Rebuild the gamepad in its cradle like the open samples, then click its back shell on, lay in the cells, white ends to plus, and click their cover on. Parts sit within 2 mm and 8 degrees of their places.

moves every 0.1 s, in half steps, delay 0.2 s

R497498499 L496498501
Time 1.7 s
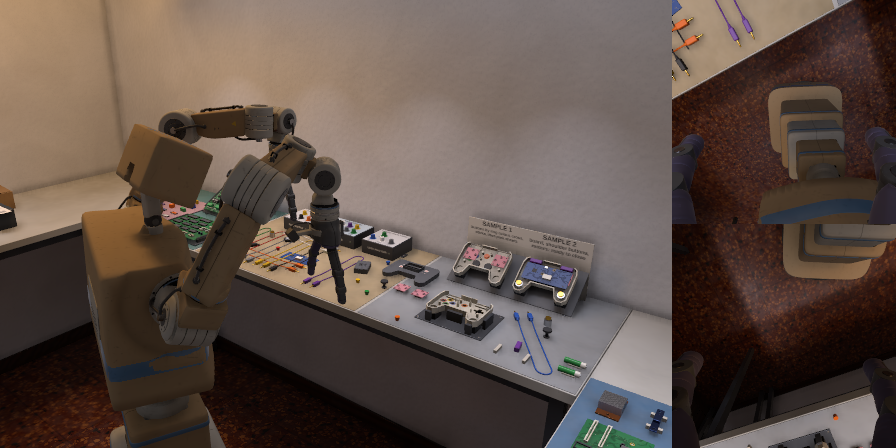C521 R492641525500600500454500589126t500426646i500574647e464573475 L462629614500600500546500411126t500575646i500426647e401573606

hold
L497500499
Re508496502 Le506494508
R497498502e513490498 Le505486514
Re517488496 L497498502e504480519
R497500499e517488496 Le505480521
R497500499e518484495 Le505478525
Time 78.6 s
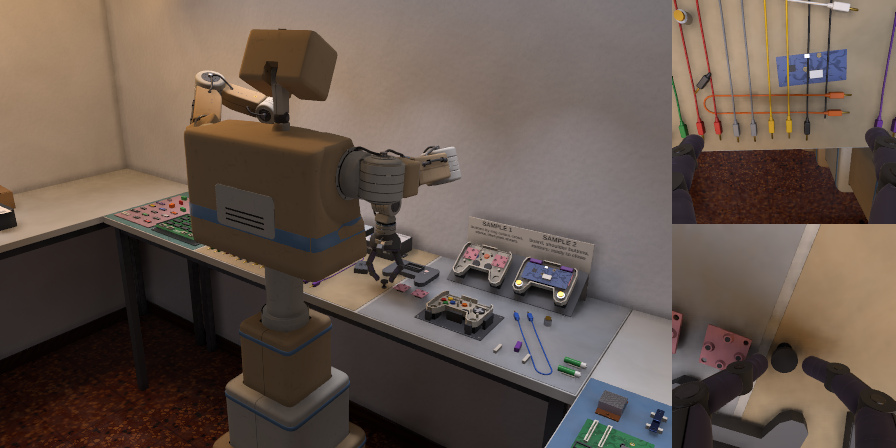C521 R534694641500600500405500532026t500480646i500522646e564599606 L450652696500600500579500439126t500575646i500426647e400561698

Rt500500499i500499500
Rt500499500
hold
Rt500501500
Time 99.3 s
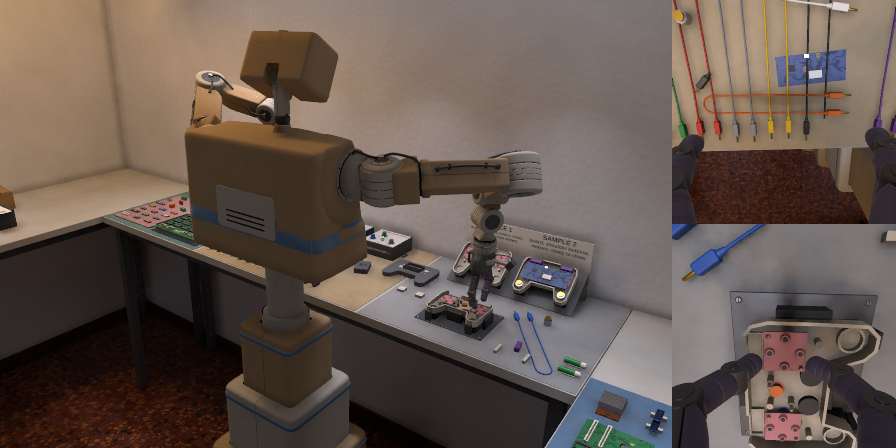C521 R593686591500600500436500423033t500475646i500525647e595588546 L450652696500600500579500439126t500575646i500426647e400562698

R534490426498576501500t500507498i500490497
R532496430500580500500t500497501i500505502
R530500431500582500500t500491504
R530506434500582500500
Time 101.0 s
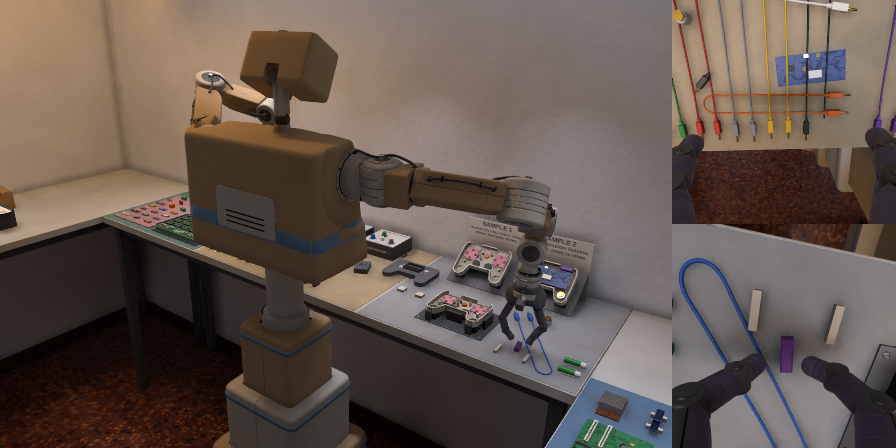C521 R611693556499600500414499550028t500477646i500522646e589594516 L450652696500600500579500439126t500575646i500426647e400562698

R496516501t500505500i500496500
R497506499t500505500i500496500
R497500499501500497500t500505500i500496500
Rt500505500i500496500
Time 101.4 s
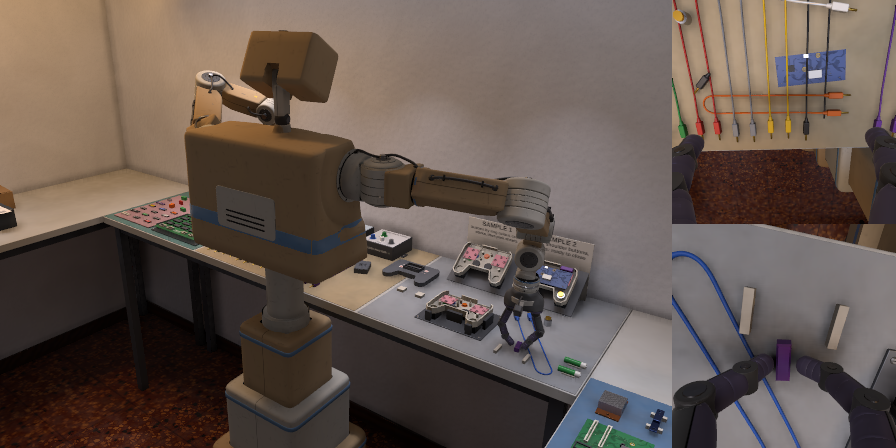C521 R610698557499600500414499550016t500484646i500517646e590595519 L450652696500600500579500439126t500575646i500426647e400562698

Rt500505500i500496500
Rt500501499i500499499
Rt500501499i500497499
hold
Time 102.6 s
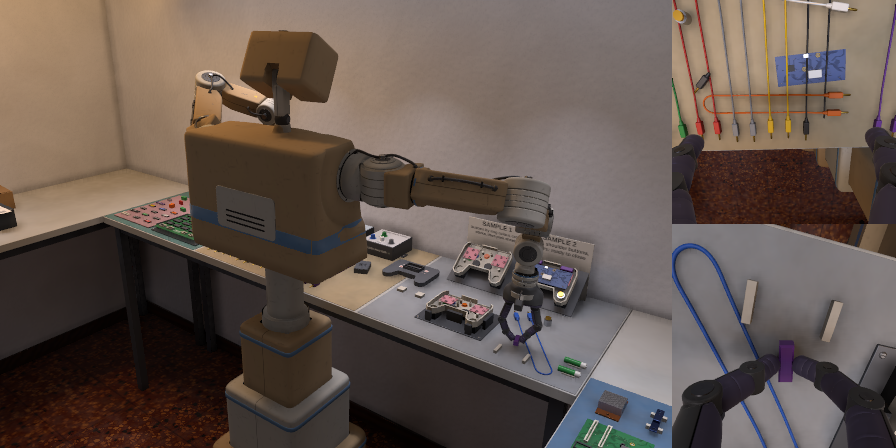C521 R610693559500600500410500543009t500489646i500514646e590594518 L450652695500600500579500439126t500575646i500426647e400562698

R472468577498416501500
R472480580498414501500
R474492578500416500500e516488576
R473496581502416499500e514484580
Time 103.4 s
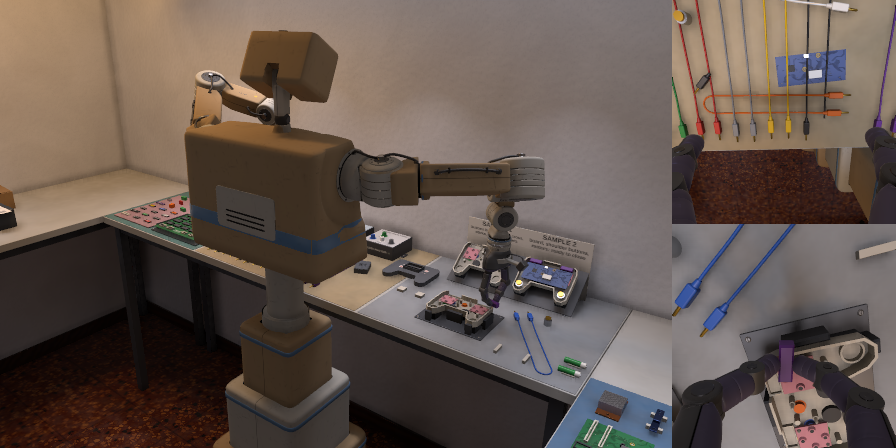C521 R601684590500600500422500437009t500489646i500514646e595588541 L450652696500600500579500439126t500575646i500426647e400561698

R489500527
R496498508502496499500
hold
hold
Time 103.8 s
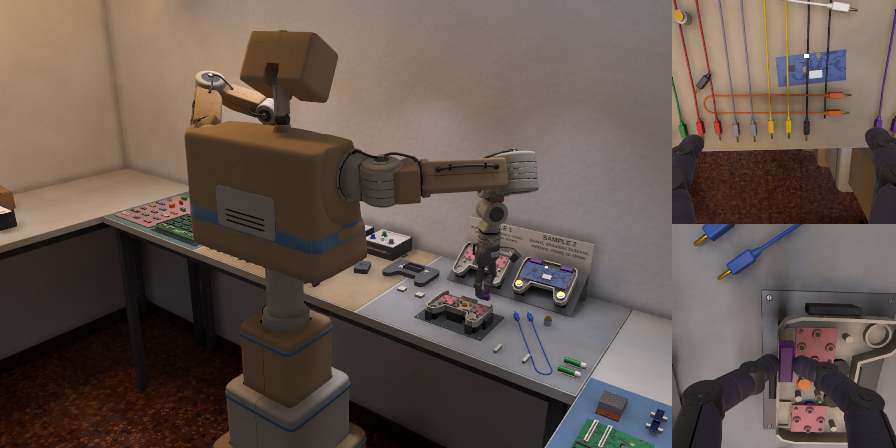C521 R598685598500600499437500423009t500489646i500514646e595588552 L450652696500600500579500439126t500575646i500426647e400562698

hold
hold
R499506498
R499514496
R499516496
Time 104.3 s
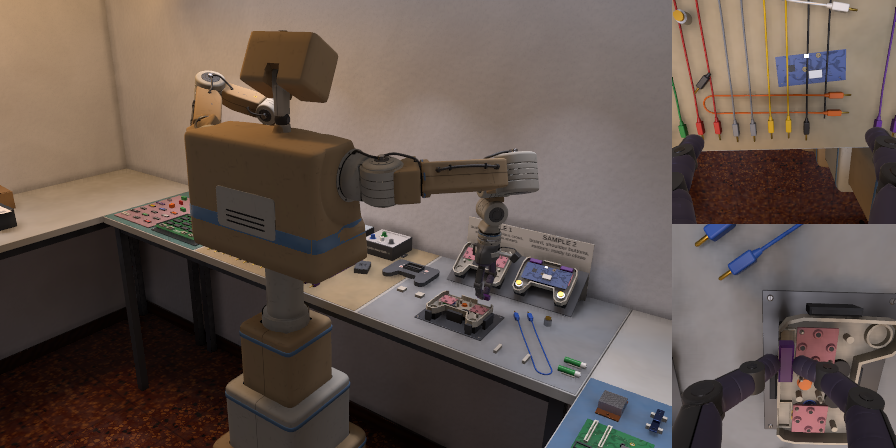C521 R598685598500600500437500423009t500489646i500514646e595588551 L450652696500600500579500439126t500575646i500426647e400562698

R498514497
R497512499
R497508499
hold
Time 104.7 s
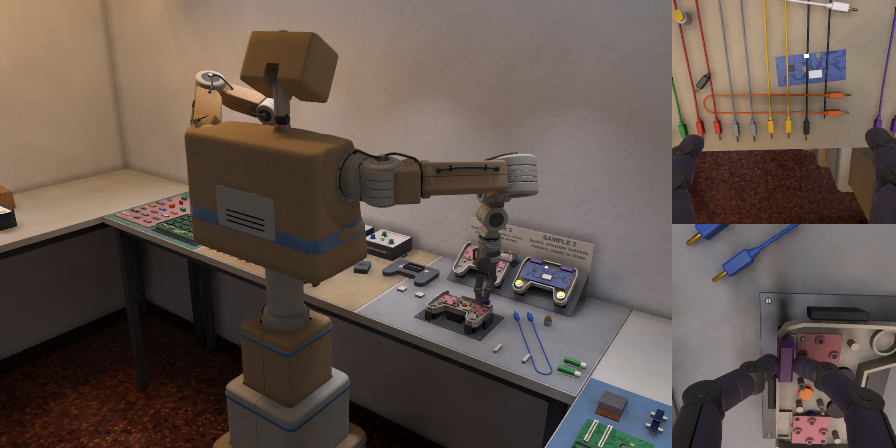C521 R598689598500600500437500423009t500489646i500514646e595590552 L450652696500600500579500439126t500575646i500426647e400562698

R499498498
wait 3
Rt500502500i500497499
Rt500501500i500499500
Rt500499500i500501500
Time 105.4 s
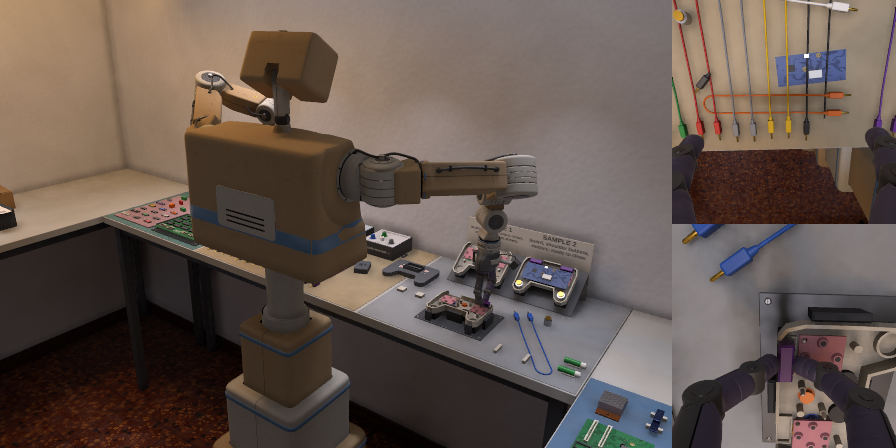C521 R598690598500600500437500423009t500489646i500514646e595591552 L450652696500600500579500439126t500575646i500426647e400562698

Rt500498500i500503500
hold
Ri500502500
hold
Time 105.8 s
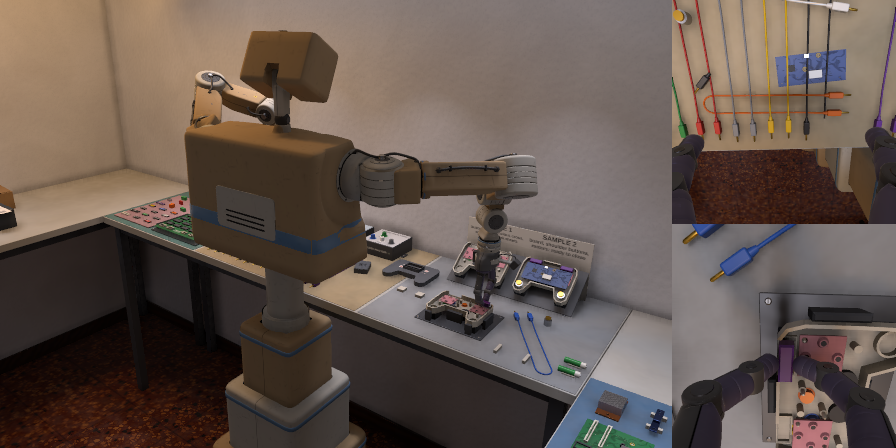C521 R598690598500600500437500423011t500487646i500515646e595591552 L450652696500600500579500439126t500575646i500426647e400562698

hold
R496486498
R498474497i500502500
R499476496t500498499i500500501
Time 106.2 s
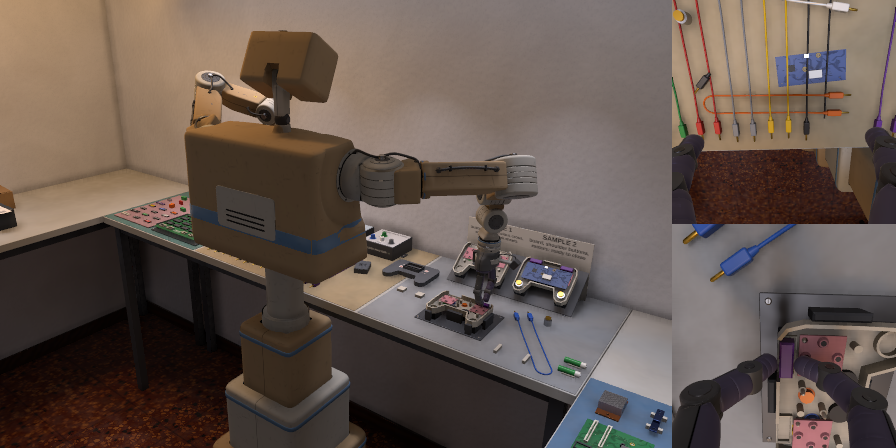C521 R598690598500600500437500423013t500486646i500516646e595591552 L450652696500600500579500439126t500575646i500426647e400562698

R501492494i500499500
R499506496t500498500
R498514497
R497514499500498500500
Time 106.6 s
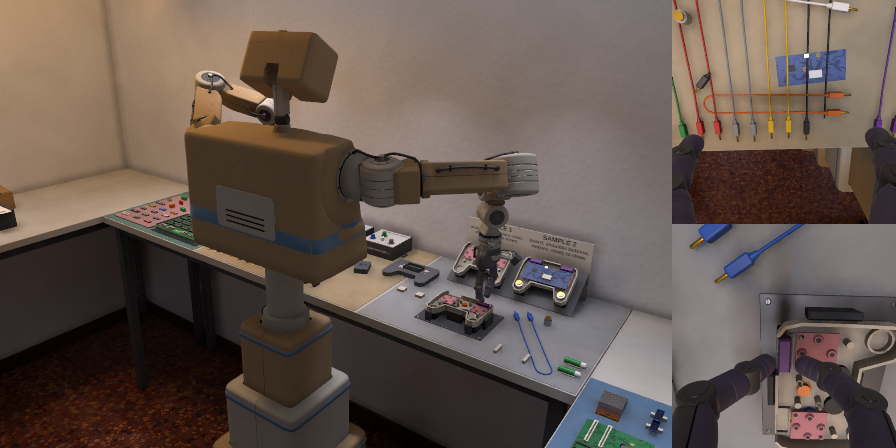C521 R598687597500600500437500423015t500485646i500516647e595589551 L450652696500600500579500439126t500575646i500426647e400562698

R497510499
R498504497
R495500493
R495500493
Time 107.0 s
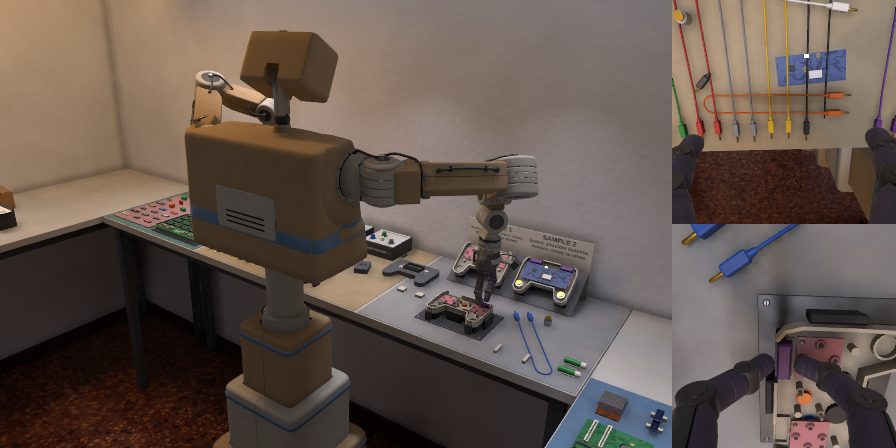C521 R598690597500600500437500422015t500484646i500516646e595591552 L450652696500600500579500439126t500575646i500426647e400562698

R495498493i500501501
hold
Ri500502502
R499490503i500503502
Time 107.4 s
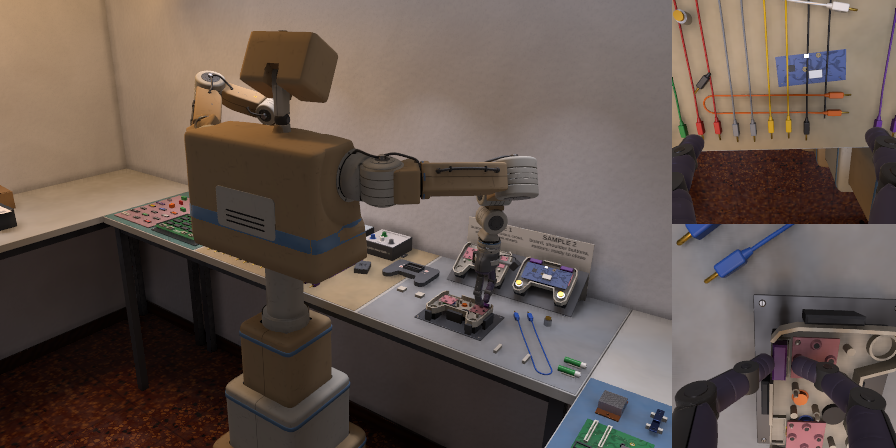C521 R597690596500600500437500422013t500484646i500514646e595591551 L450652696500600500579500439126t500575646i500426647e400562698

R501484504
R501480504
R498482501i500500499
R497488502i500499499
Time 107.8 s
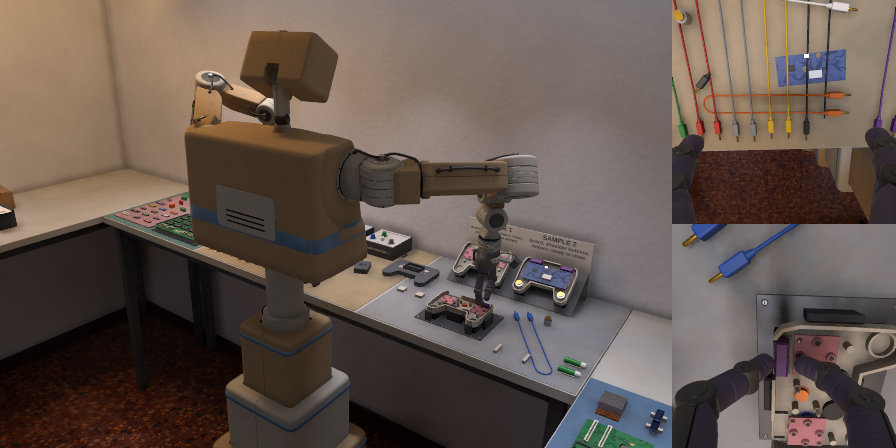C521 R598688597500600500437500422015t500484646i500516648e595590551 L450652696500600500579500439126t500575646i500426647e400562698

R498494504
hold
hold
hold
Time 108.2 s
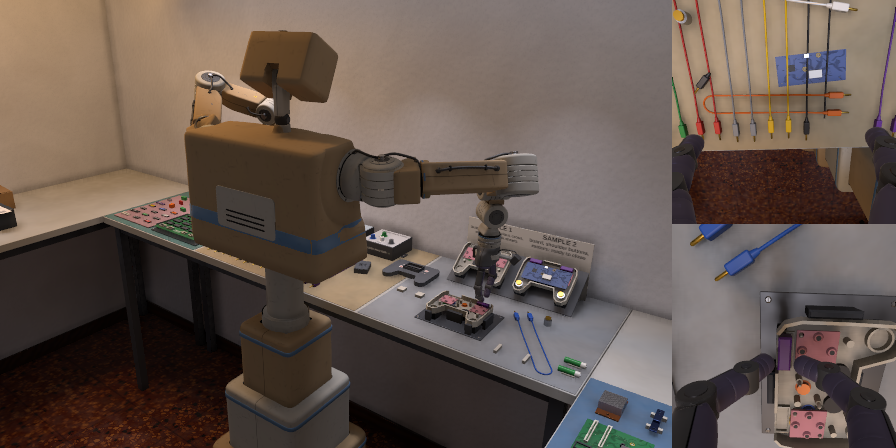C521 R598686598500600500437500422015t500484646i500516647e595589551 L450652696500600500579500439126t500575646i500426647e400562698

R472492502 L479506519500478500500t500495500i500506500
R446482506 L462518540500454500500t500488500i500512500
R431456508e500474510 L453532551500434500500t500488500i500512500
R431432506 L453542551502422499500t500490500i500511500
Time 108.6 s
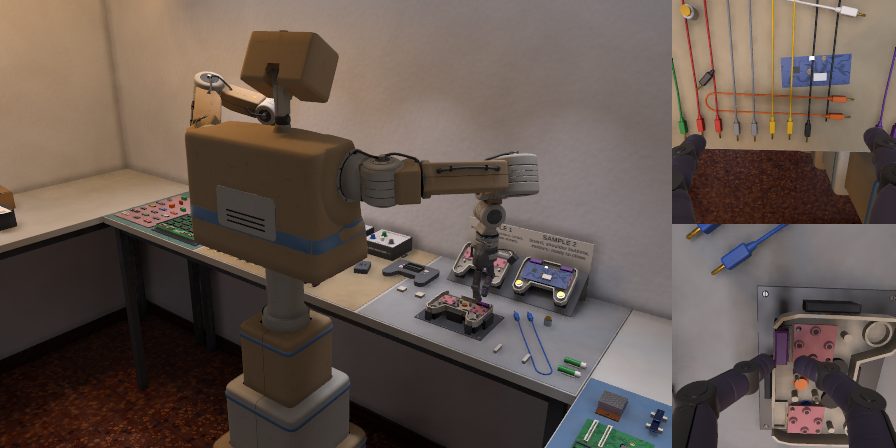C521 R595686598500600500437500422015t500484646i500516647e595589551 L448653698500600500585500447125t500571646i500430647e399562698

R438424506 L458548545502414499500t500493500i500511500
R445428504e491450518 L463548538502412499500t500495500i500511500
R453448503e491452518 L468546534501412502500t500495500i500511500
R463468499e492472517 L471544532501414502500t500494500i500511500
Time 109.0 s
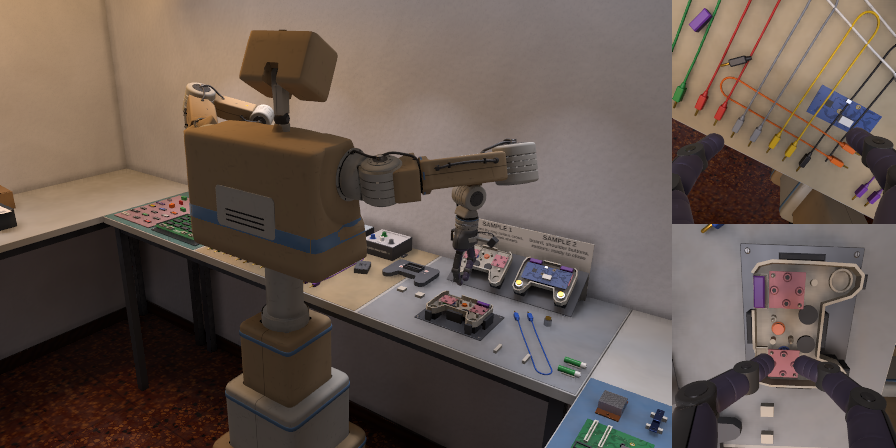C521 R582673600501600501437501422015t500484646i500516647e595583552 L439663709500600499600500501097t500558646i500445647e391570699

R477484499 L473542531502414499500t500493500i500511500e491536504
L471542529502412499500t500492500i500511500e485540503
L470542530502412499500t500492500i500512500e489538502
R499498498 L471540532503414501500t500492500i500512500e492534503
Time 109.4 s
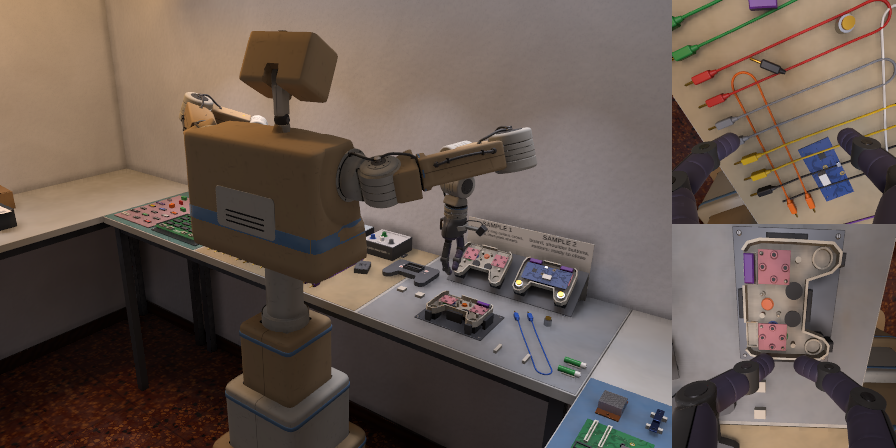C521 R575667601501600500437501422015t500484646i500516647e593577555 L433672716500600500581500559077t500551646i500458647e388577700

L469538536503412501500t500492500i500512500e494536502
L465534538500412500500t500493500i500512500e498530501
L460530544500412500500t500489500i500506500
L458524548502414499500t500488500i500505500
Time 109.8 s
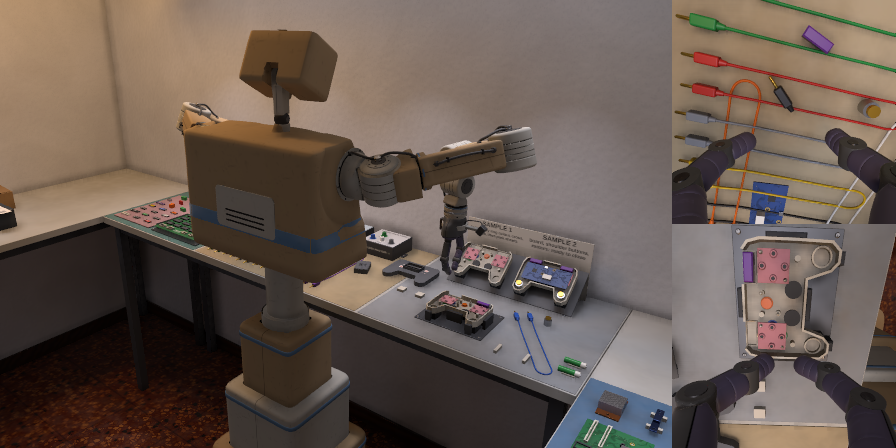C521 R575667601500600500437500422015t500484646i500516647e593576555 L427681723500600500531500595053t500541646i500471647e385585700

L453526551503414501500t500487500
L451526553503422501500t500495499i500509498
L463528542502440499500t500482493i500528488
L476530526502458499500t500497500i500499500
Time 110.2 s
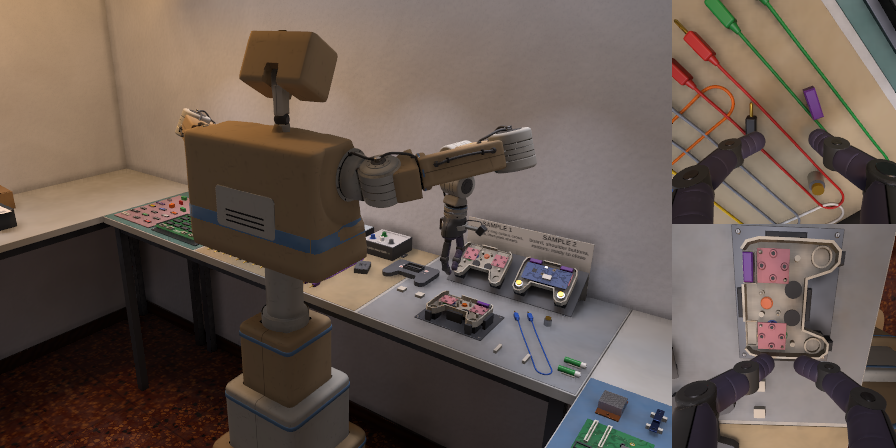C521 R575667601500600500437500422015t500484646i500516647e593576555 L418687734500600500471500596033t500527646i500477647e385590700

L490520510501480502500
hold
hold
hold
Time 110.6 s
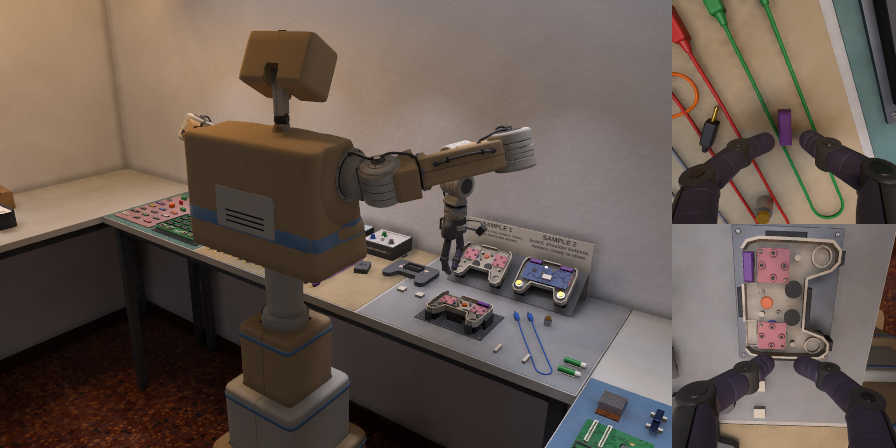C521 R575667601500600500437500422015t500484646i500516647e593576555 L414693739500600500448500585023t500522646i500482646e387594701

hold
hold
R501498497 L501496497
L502496496
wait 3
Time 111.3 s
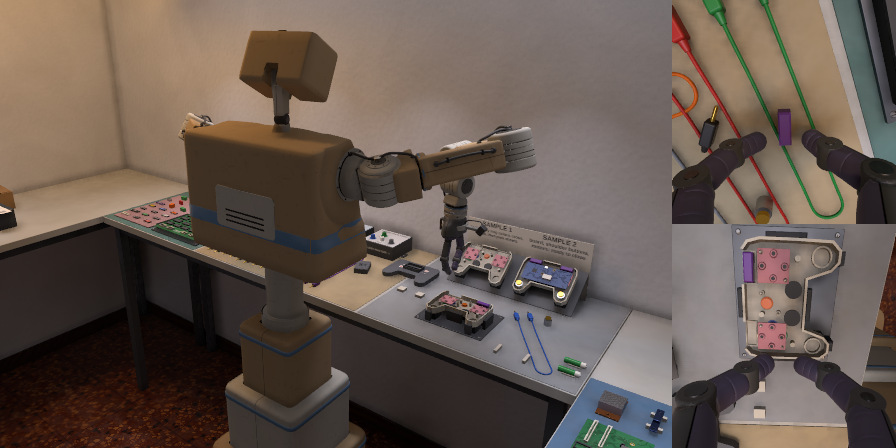C521 R575667601500600500437500422015t500484646i500516647e593576555 L414693739500600500448500585028t500523646i500478647e387594701

L499508498t500494500i500505500
L497520499500498500500
L497524499t500494500i500505500
L499520498t500494500i500505500
L501508497t500494500i500505500
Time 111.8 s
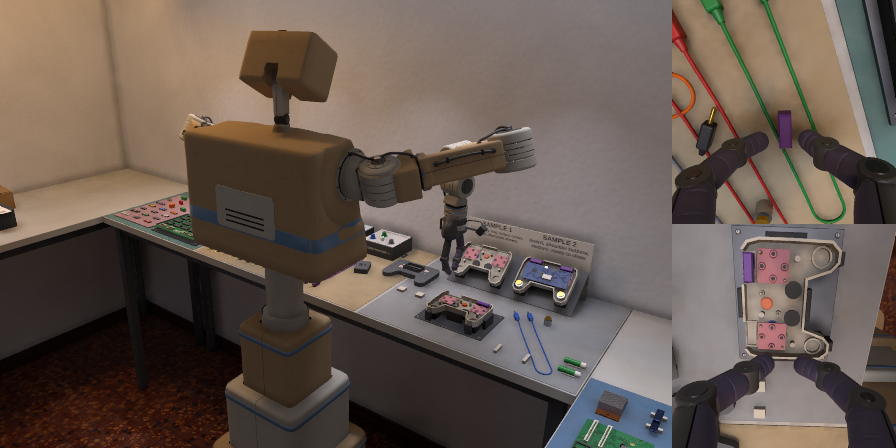C521 R575667601500600500437500422015t500484646i500516647e593576555 L414695739500600500448500585021t500518646i500481647e388595701

Lt500494500i500505500
L498496497t500494500i500505500
Lt500498499i500504499
Li500504498
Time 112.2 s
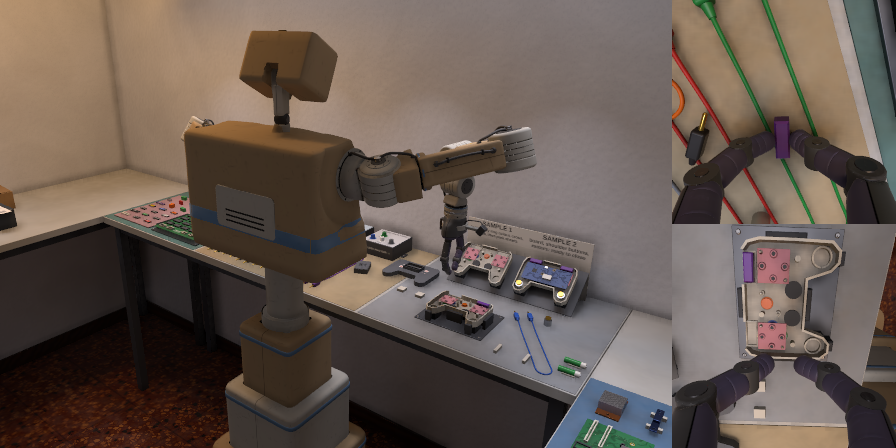C521 R575667601500600500437500422015t500484646i500516647e593576555 L414698739500600500447500585010t500512647i500486647e389596701

hold
hold
Lt500497499
L501496497
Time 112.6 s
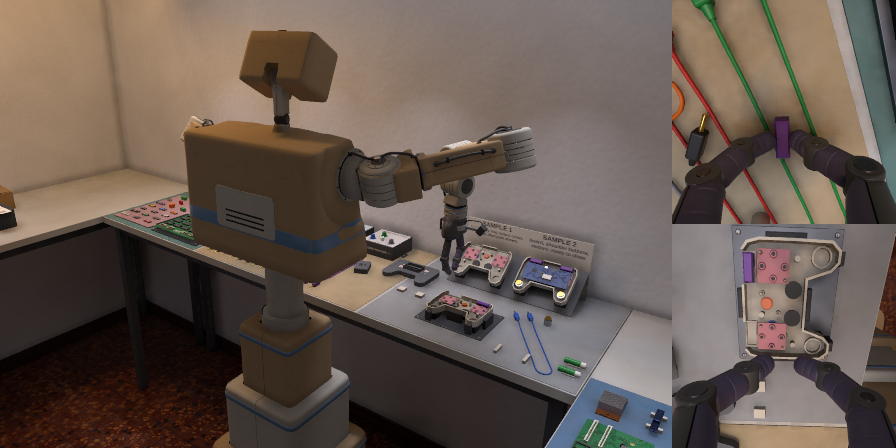C521 R575667601500600500437500422015t500484646i500516647e593576555 L413698739500600500447500585009t500512646i500486647e388596701

L501490497
L504482495
L525470483500504500500
L552462470500506500500
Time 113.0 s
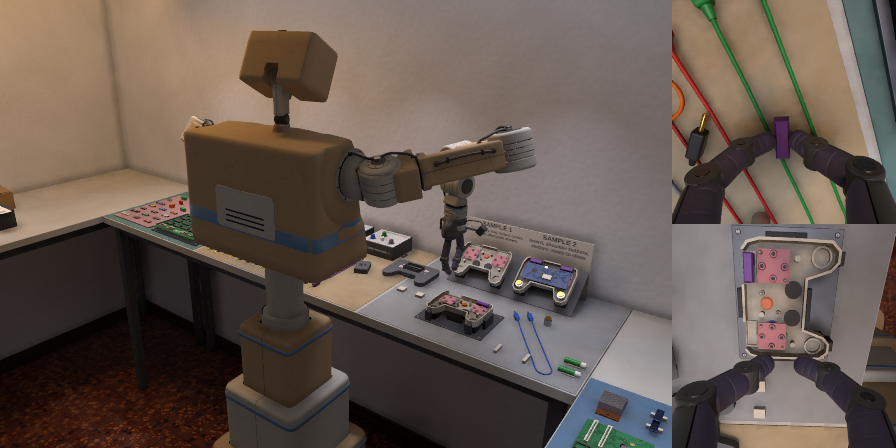C521 R575667601500600500437500422015t500484646i500516647e593576555 L413698739500600500447500585009t500512646i500486647e388596701

L583466451500510500500e527482511
L604476439500514500500e545484513
L614484432500518500500
R501498497 L618488432499520498500
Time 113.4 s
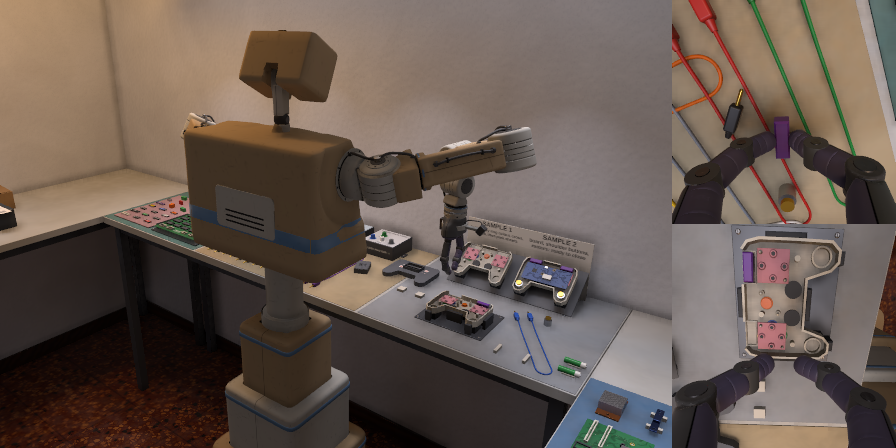C521 R575667601500600500437500422015t500484646i500516647e593577555 L423692734500600501451499587009t500512646i500486647e389593702

L617488430497522499500
L618484432499522498500
L617480430500522500500
L614478432500522500500e604492497
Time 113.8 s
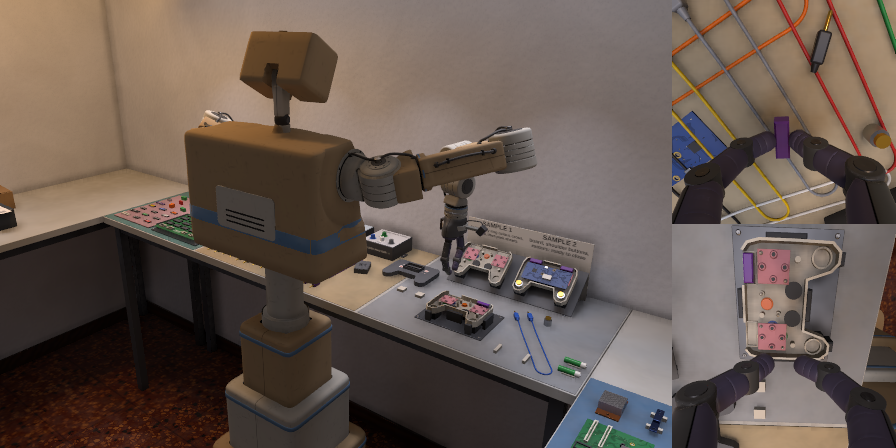C521 R575667601500600500437500422015t500484646i500516647e593577555 L447690721500600501463499593009t500512646i500486647e403592705

L615478431499522498500e611488492
L615478434499522498500
L615478434499520498500
L615478434500518500500
